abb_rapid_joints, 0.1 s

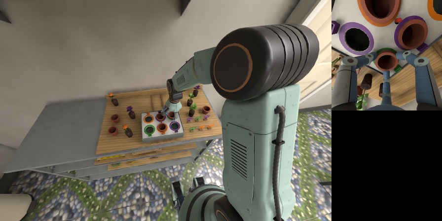R joints -11 22 109 -2 37 2, 454 89 84, 6 2 -100, 98 17 6, 49, tips 0 -32 146, 28 16 146, -29 16 146. Torso joints 247. Base. Camera 48 198 668, 60 -10 -79, -16 -99 0
MoveAbsJ [-10.6,21.8,108.6,-2.0,36.9,2.2], vmax, fine, tool0;
g_MoveTo 49.2;
Set_thumb [0.0,-32.1,146.2];
Set_index [27.8,16.0,146.4];
Set_middle [-29.4,16.3,146.0];
Set_torso [247.3];
Set_base [0.0,0.0,0.0];

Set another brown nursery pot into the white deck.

MoveAbsJ [-10.5,21.9,108.7,-2.0,36.6,2.2], vmax, fine, tool0;
g_MoveTo 34.8;
Set_thumb [0.0,-24.6,143.8];
Set_index [18.0,10.3,143.4];
Set_middle [-19.6,10.7,143.0];
Set_base [0.0,0.1,0.0];
